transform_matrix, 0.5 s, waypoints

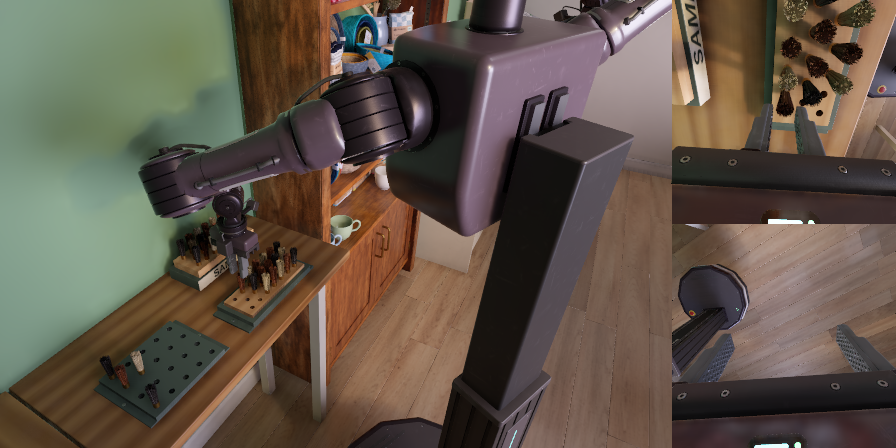R 193 -590 490, 0 0 -100, 0 -100 0, 110. L 481 257 104, 1 0 -100, -92 -39 -1, 23. Base. Camera -357 598 839, 65 -51 -56, -61 -79 1
right matrix: 1.000 0.000 -0.003 0.193 0.000 -1.000 0.002 -0.590 -0.003 -0.002 -1.000 0.490; gripper: 0.110
left matrix: 0.386 -0.922 0.008 0.481 -0.922 -0.386 0.002 0.257 0.001 -0.008 -1.000 0.104; gripper: 0.023
base: 0.000 0.000 0.000

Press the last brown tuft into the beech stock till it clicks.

right matrix: 1.000 0.000 -0.003 0.192 0.000 -1.000 0.002 -0.590 -0.003 -0.002 -1.000 0.490
left matrix: 0.386 -0.922 0.004 0.460 -0.922 -0.386 0.002 0.325 0.000 -0.005 -1.000 0.148; gripper: 0.031
